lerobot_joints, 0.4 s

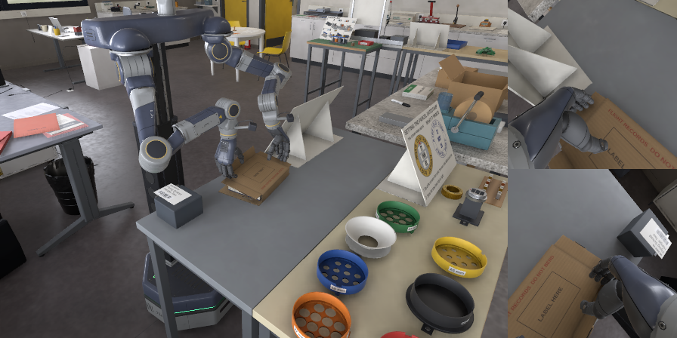R joints 27 47 -91 107 44 -105 163, 347 -23 97, 2 53 -84, 6 -84 -53, 49, tips 15 15 124, 21 79 125, 4 79 125, -13 78 122, -28 80 109. L joints 47 63 -106 105 47 -91 143, 411 160 79, 1 -41 -91, -23 -89 39, 77, tips 15 0 125, 21 -93 125, 4 -92 125, -12 -92 122, -28 -94 107. Torso joints 706. Base. Camera 1012 -898 730, -48 72 -50, 83 56 1
{"right_j1.pos": 26.8, "right_j2.pos": 46.5, "right_j3.pos": -90.6, "right_j4.pos": 107.2, "right_j5.pos": 43.5, "right_j6.pos": -105.1, "right_j7.pos": 163.1, "right_grip.pos": 51, "right_thumb_x.pos": 15.0, "right_thumb_y.pos": 15.1, "right_thumb_z.pos": 124.2, "right_index_x.pos": 21.0, "right_index_y.pos": 78.6, "right_index_z.pos": 125.1, "right_middle_x.pos": 4.0, "right_middle_y.pos": 78.7, "right_middle_z.pos": 125.1, "right_ring_x.pos": -13.0, "right_ring_y.pos": 78.3, "right_ring_z.pos": 122.1, "right_little_x.pos": -27.6, "right_little_y.pos": 79.6, "right_little_z.pos": 109.4, "left_j1.pos": 47.1, "left_j2.pos": 63.3, "left_j3.pos": -105.6, "left_j4.pos": 105.3, "left_j5.pos": 47.0, "left_j6.pos": -90.8, "left_j7.pos": 143.3, "left_grip.pos": 81, "left_thumb_x.pos": 15.1, "left_thumb_y.pos": -0.2, "left_thumb_z.pos": 124.6, "left_index_x.pos": 21.2, "left_index_y.pos": -93.2, "left_index_z.pos": 125.5, "left_middle_x.pos": 3.9, "left_middle_y.pos": -91.9, "left_middle_z.pos": 125.1, "left_ring_x.pos": -12.1, "left_ring_y.pos": -92.5, "left_ring_z.pos": 121.7, "left_little_x.pos": -27.6, "left_little_y.pos": -94.5, "left_little_z.pos": 107.2, "t1.pos": 705.6, "forward.pos": 0.0, "left.pos": 0.0, "turn_left.pos": 0.0}

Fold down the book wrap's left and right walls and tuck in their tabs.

{"right_j1.pos": 29.3, "right_j2.pos": 52.9, "right_j3.pos": -91.4, "right_j4.pos": 98.9, "right_j5.pos": 44.2, "right_j6.pos": -97.1, "right_j7.pos": 145.9, "right_grip.pos": 64, "right_thumb_x.pos": 15.0, "right_thumb_y.pos": 8.5, "right_thumb_z.pos": 124.3, "right_index_x.pos": 21.0, "right_index_y.pos": 85.3, "right_index_z.pos": 125.1, "right_middle_x.pos": 4.0, "right_middle_y.pos": 84.7, "right_middle_z.pos": 125.1, "right_ring_x.pos": -14.9, "right_ring_y.pos": 94.8, "right_ring_z.pos": 121.0, "right_little_x.pos": -26.9, "right_little_y.pos": 84.4, "right_little_z.pos": 111.1, "left_j1.pos": 47.2, "left_j2.pos": 63.2, "left_j3.pos": -105.8, "left_j4.pos": 105.5, "left_j5.pos": 46.8, "left_j6.pos": -90.8, "left_j7.pos": 143.7, "left_grip.pos": 81, "left_thumb_x.pos": 15.2, "left_thumb_y.pos": -0.7, "left_thumb_z.pos": 124.6, "left_index_x.pos": 21.1, "left_index_y.pos": -92.6, "left_index_z.pos": 125.4, "left_middle_x.pos": 3.7, "left_middle_y.pos": -94.4, "left_middle_z.pos": 125.1, "left_ring_x.pos": -13.2, "left_ring_y.pos": -95.0, "left_ring_z.pos": 121.7, "left_little_x.pos": -27.5, "left_little_y.pos": -94.3, "left_little_z.pos": 107.3, "t1.pos": 704.9, "forward.pos": -0.2, "left.pos": -0.1, "turn_left.pos": 0.0}
